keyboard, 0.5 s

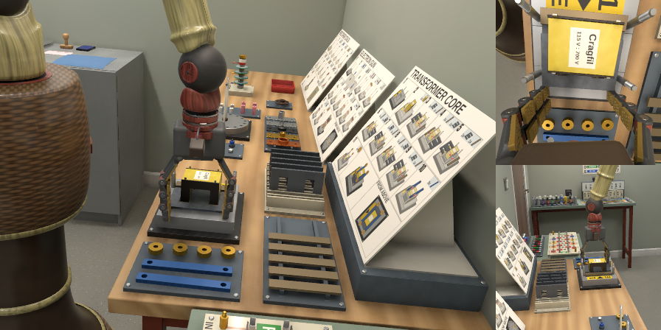R -61 452 773, 0 100 0, 100 0 8, 100. Base. Camera 498, 4 41 91, 100 -9 0

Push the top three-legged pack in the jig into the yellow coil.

> d1 f1 w8
